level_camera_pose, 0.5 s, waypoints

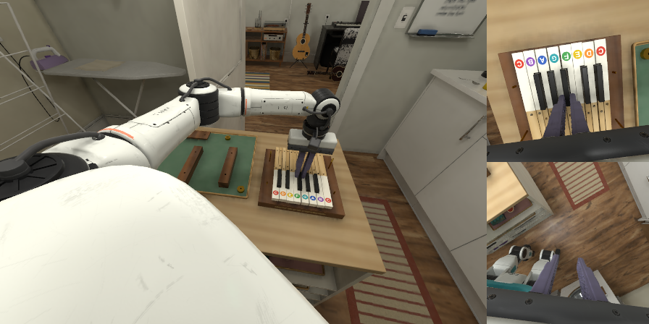R 372 274 -138, 0 100 1, 66 1 -75, 40. L 199 466 422, 0 100 0, -98 0 18, 10. Base. Head 48 44. Camera 1349, 0 70 72, 100 0 0
R593569215500600501566501425040 L550617356500600500402500518010 B500500500 E500500

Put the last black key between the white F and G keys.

L550617356500600500402500518025
